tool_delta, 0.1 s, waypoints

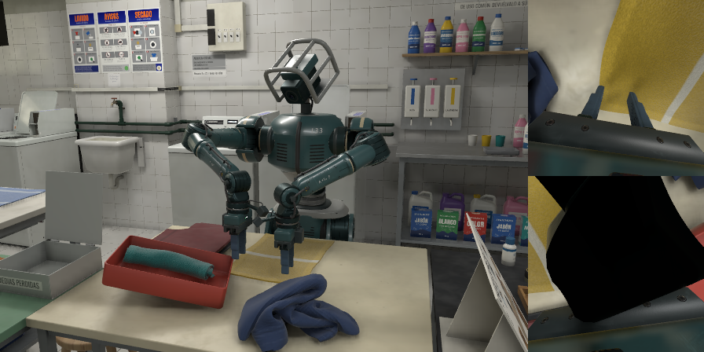R -82 507 1270, -1 100 -6, -32 -6 -95, 42. L 58 537 1233, 0 100 0, 30 0 95, 42. Base. Camera 1397, 0 22 98, 100 2 0

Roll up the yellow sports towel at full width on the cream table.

R493494529508500502499 L501497502500499499500 B500499500
